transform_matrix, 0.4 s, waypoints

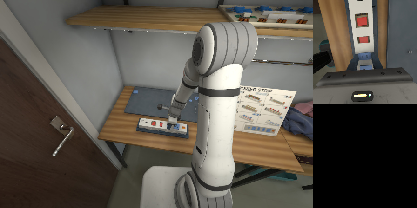R 427 87 63, 2 14 -99, 99 -12 0, 39. Base. Camera 0 153 726, 67 2 -74, 4 -100 0
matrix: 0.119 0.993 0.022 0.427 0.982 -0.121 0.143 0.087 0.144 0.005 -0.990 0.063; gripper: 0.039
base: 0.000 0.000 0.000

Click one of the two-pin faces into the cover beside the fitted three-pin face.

matrix: 0.129 0.991 0.020 0.428 0.982 -0.130 0.137 0.087 0.138 0.002 -0.990 0.063; gripper: 0.029
